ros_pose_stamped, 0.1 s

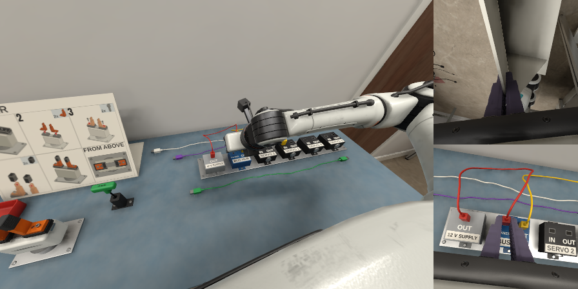R 468 -220 935, 57 -7 -82, -12 -99 0, 15. L 18 616 809, -21 -49 -85, 96 5 -27, 3. Base. Head -20 46. Camera 146 -27 1332, 65 -24 -72, -34 -94 0
right_pose: {position: {x: 0.4677, y: -0.2196, z: 0.9353}, orientation: {x: 0.952, y: -0.055, z: 0.299, w: 0.018}}
right_gripper: {position: 0.0149}
left_pose: {position: {x: 0.0179, y: 0.6163, z: 0.8088}, orientation: {x: 0.638, y: 0.718, z: -0.264, w: 0.085}}
left_gripper: {position: 0.0028}
base: {forward: 0.0000, left: 0.0000, turn_left: 0.000}
head: {pan: -0.351, tilt: 0.800}

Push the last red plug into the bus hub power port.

right_pose: {position: {x: 0.4679, y: -0.2197, z: 0.9323}, orientation: {x: 0.953, y: -0.055, z: 0.299, w: 0.018}}
right_gripper: {position: 0.0000}
left_pose: {position: {x: 0.0180, y: 0.6162, z: 0.8096}, orientation: {x: 0.638, y: 0.718, z: -0.264, w: 0.085}}
left_gripper: {position: 0.0004}
head: {pan: -0.349, tilt: 0.799}
